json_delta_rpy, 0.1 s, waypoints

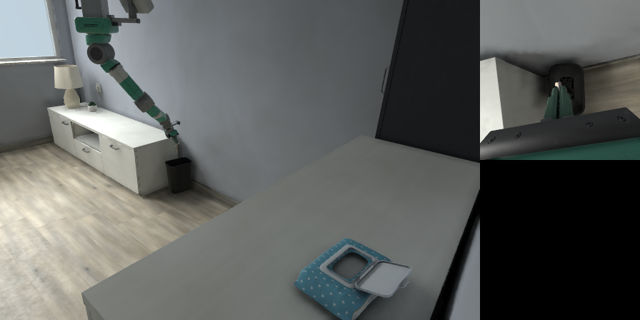R 340 374 415, 31 34 -89, 74 -67 0, 2. Base. Camera 765 -1946 1260, 3 92 -39, 100 -2 3

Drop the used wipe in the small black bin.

{"arm": {"position": {"x": 1.9, "y": 1.2, "z": -49.0}, "rotation": {"roll": -1.3, "pitch": -0.9, "yaw": 3.6}, "grip": 0.01}, "base": {"forward": 0.0, "left": -0.2, "turn_left": 0.0}}
